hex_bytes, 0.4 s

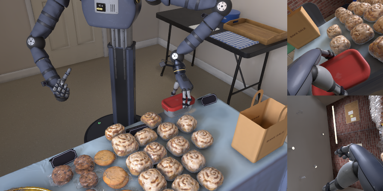R -347 591 1039, 50 -86 -6, -13 0 -99, 92, tips 15 -6 124, 21 100 126, 4 100 125, -12 101 122, -28 99 105. L 184 769 1112, -16 98 -11, -52 1 85, 94, tips 14 7 124, 24 -102 125, 6 -101 126, -10 -43 56, -22 -42 51. Camera 835, 0 55 83, 100 -1 0

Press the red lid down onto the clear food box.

8008008008008008000BD8008008008008008008008008008008008008008008007FD8038078008008000007B6A4979E81F6807978066927E4800800800800800800
